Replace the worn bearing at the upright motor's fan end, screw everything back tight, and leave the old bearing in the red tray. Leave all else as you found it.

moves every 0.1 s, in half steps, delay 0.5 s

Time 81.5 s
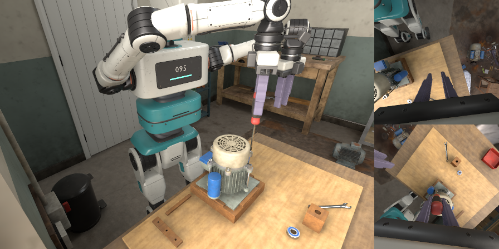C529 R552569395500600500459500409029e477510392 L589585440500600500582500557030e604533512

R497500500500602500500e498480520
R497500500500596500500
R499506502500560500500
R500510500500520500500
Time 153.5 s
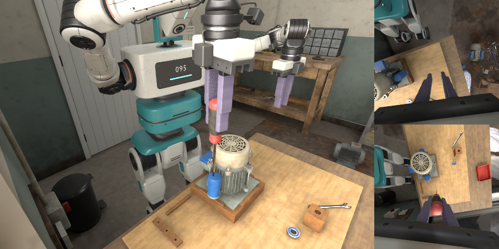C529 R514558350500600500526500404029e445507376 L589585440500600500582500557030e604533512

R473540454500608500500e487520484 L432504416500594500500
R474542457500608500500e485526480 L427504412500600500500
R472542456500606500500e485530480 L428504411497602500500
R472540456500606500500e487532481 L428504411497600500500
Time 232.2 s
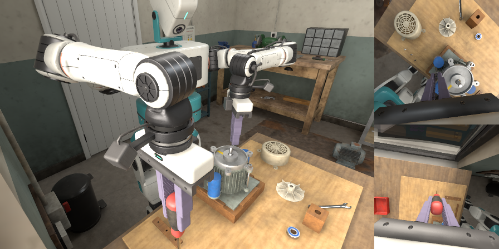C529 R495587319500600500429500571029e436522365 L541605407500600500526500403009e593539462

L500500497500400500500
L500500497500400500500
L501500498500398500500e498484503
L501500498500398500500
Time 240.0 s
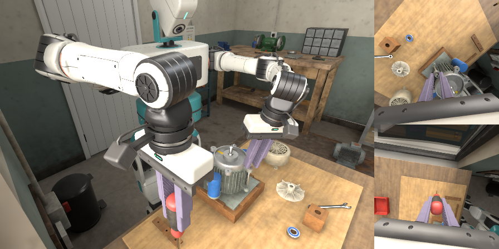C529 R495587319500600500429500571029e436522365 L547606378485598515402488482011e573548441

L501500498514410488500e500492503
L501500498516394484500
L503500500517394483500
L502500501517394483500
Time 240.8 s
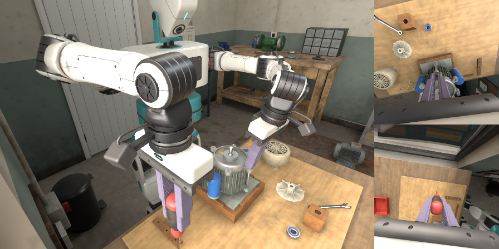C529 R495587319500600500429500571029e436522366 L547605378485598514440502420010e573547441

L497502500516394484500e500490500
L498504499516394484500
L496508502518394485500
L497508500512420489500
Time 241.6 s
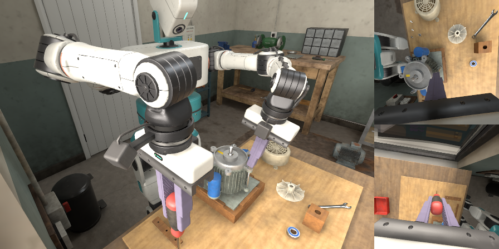C529 R495587319500600500429500571029e436522365 L547605378486598514584520450000e573544441

L500500500500500500500
hold
hold
hold
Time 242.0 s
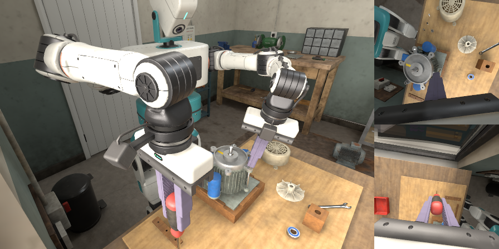C529 R495587319500600500429500571029e436522365 L547605378485598514592519465000e573544441

hold
L500502500500500500518
hold
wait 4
L500500500498518503500
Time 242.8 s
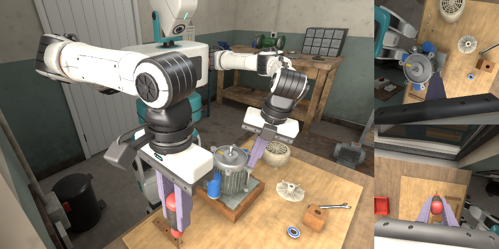C529 R495587319500600500429500571029e436522366 L547605378485598514592519466000e573544441

L497504500491562509500
L497506500485596514500
L498504499484608516500e498504499
L500502500484612516500
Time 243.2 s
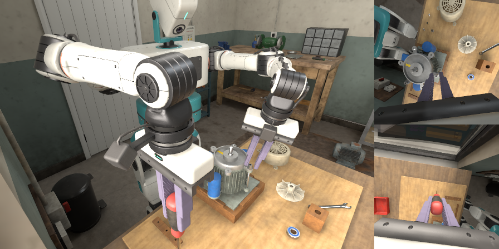C529 R495587319500600500429500571029e436522365 L548605378486598514592519466018e573544441

L500500500483612517500
L500500500483610517500
L500500500481610516500e503500500
L500500500482612515500
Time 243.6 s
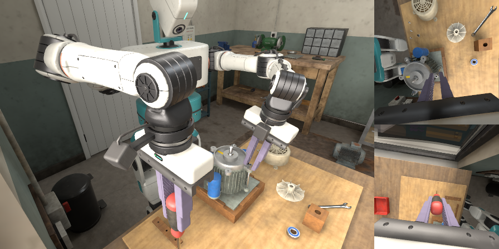C529 R495587319500600500429500571029e436522366 L547606378485598515552520417018e573546441

L502500501484612516500
L500500500483610517500
L500500500483610517500e502502501
L500500500485594514482
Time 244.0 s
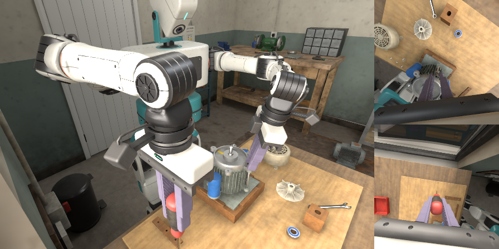C529 R495587319500600500429500571029e436522366 L547606378485598515469509405018e573547441

L498500499493550507500
L500500500
R500500500
hold
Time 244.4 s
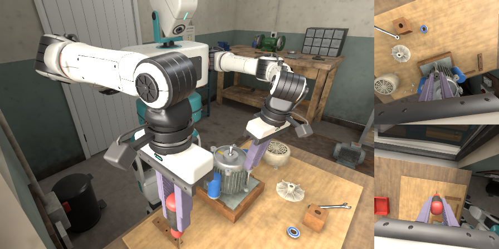C529 R495587319500600500429500571029e436522366 L547606378485598515408492461018e573549441

hold
L500500500502484497500
L500500500509442491500
L500500500514408488500
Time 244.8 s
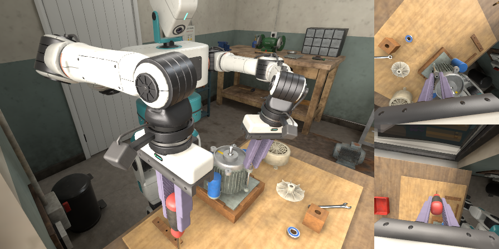C529 R495587319500600500429500571029e436522366 L547606378485598515402488482011e573549441

L500500500515396486500e503492502
L500500500516394484500
L500500500517394483500
L500500500517394483500e497490500
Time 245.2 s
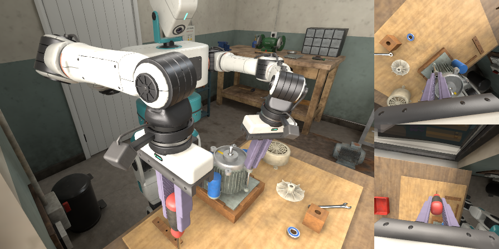C529 R495587319500600500429500571029e436522366 L547606378486598515408492463010e573549441

L500500500517394483500
L500500500519394484500
L500500500518394485500
L500500500518394485500e497488498
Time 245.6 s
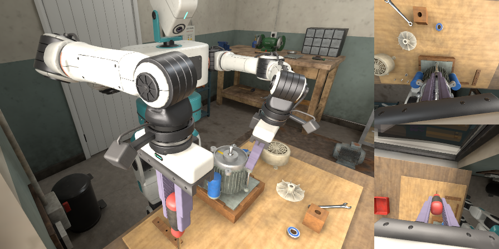C529 R495587319500600500429500571029e436522365 L547606378485598514463508407009e574548441

L500500500518394485500
L500502500517394483500
L500502500517394483500
L500502500518392485508e497494498
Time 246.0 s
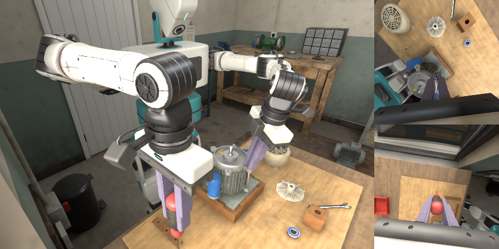C529 R495587319500600500429500571029e436522366 L547606378485598514543519412009e574547441

L500502500516392487500
L500502500516394484500
L500502500516394484500e498490499
L500502500516394484500
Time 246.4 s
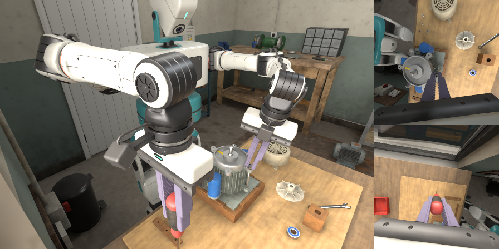C529 R495587319500600500429500571029e436522365 L547605378486598514595517473009e573545441

L500502500516394484500
L500502500516394484500e497488500
L500502500516394484500
L500502500516394484500
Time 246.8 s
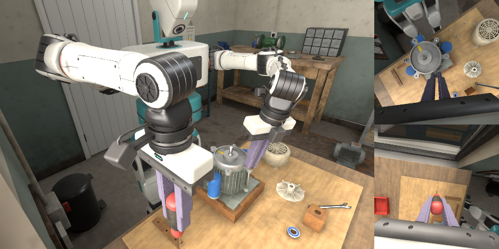C529 R495587319500600500429500571029e436522365 L547605378486598514585505553010e573543441

L500500500516394484500e497488500
L500500500516394484500
L500500500516394484500
L500500500514410488500
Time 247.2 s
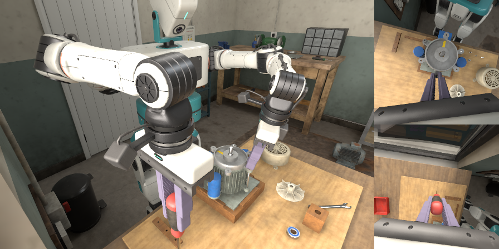C529 R495587319500600500429500571029e436522365 L547606378486598514519488597010e573541441

L500502500507452493500
hold
hold
L500502500500500500510
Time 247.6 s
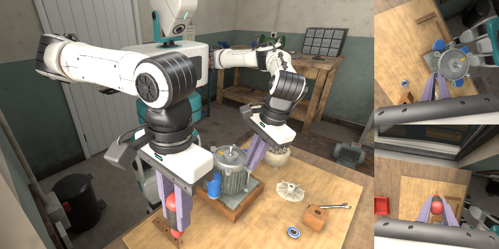C529 R495587319500600500429500571029e436522365 L547606378485598515441480578010e572539442

L500502500500500500508
hold
hold
hold
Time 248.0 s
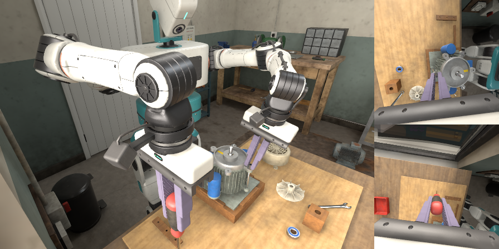C529 R495587319500600500429500571029e436522365 L547606378485598515425480563010e572538442

hold
L500498500499504502500e499492502
L500498500494538505500
L500500500488580511500
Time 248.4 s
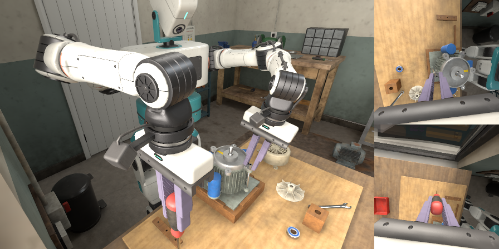C529 R495587319500600500429500571029e436522365 L547606378485598515425480563020e572538442

L502502501485600514500
L503500500484604516500e503508500
L500500500484606516500
L500500500484606516500
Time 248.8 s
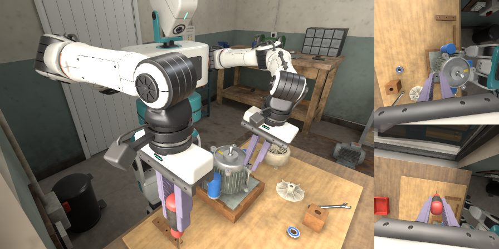C529 R495587319500600500429500571029e436522365 L547606378485598514434480572018e572538442

L500500500485606514500
L500500500485606514500e498506499
L499500502484606516500
L500500500484606516500
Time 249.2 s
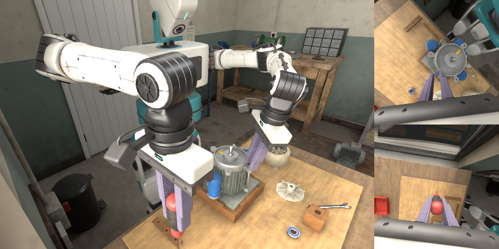C529 R495587319500600500429500571029e436522365 L547606378485598514507487599018e573540442

L500500500484606516500e500506500
L498500499484606516500
L500500500484606516500
L500500500485606514500e497506498
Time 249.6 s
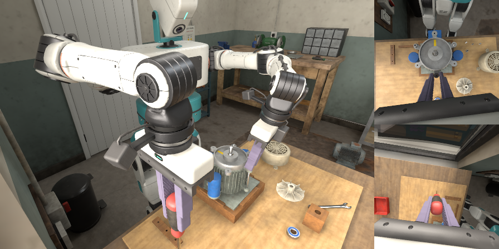C529 R495587319500600500429500571029e436522365 L547606378485598514578502563018e573543441

L500500500484606516500
L500500500484606516500
L502500501484604516500e502504501
L500500500482604515500
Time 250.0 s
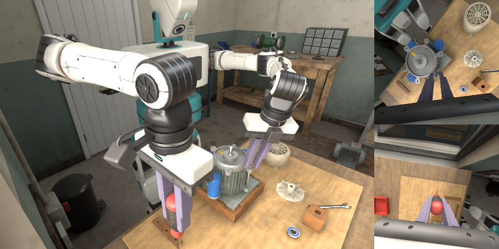C529 R495587319500600500429500571029e436522365 L547606378485598515598517486018e573545441

L500500500482606515500
L500500500484606516500e498504496
L500500500484606516500
L500500500484606516500
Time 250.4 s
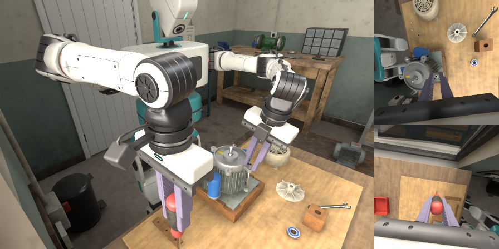C529 R495587319500600500429500571029e436522366 L547606378485598515554521419018e573546441

L500500500484606516500
L500500500484606516500e500500503
L500500500482606515500
L500500500482602515491
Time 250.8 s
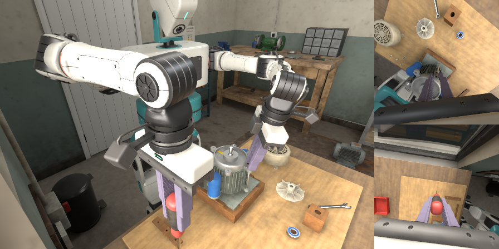C529 R495587319500600500429500571029e436522365 L547606378485598515476511404018e573547441

L500500500490568510500
L500500500497526505500
hold
L502500501500498500500
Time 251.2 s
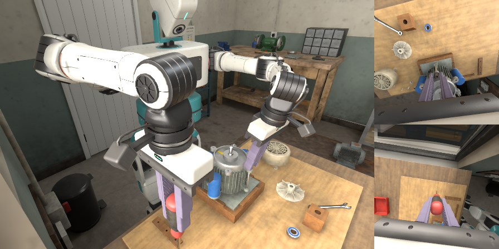C529 R495587319500600500429500571029e436522365 L547606378485598514413494452018e573548441

L500500500506464495500
L500500500514420488500e497492500
L500500500516400484500
L500500500516396484500
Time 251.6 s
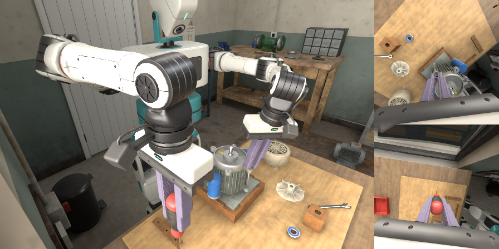C529 R495587319500600500429500571029e436522366 L547606378485598514403488481010e573549441

L500502500516394484500e502490504
L500502500516394484500
L500500500516394484500
L500500500516394484500
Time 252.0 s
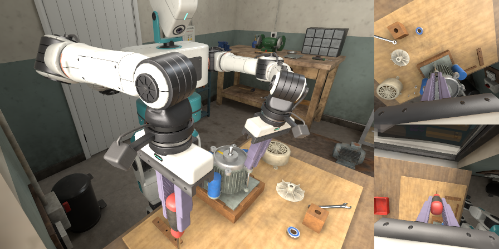C529 R495587319500600500429500571029e436522366 L547606378485598515423498436010e573548441

L500500500516394484500
L500500500517394483500e497488500
L500502500517394483500
L500502500516394484500
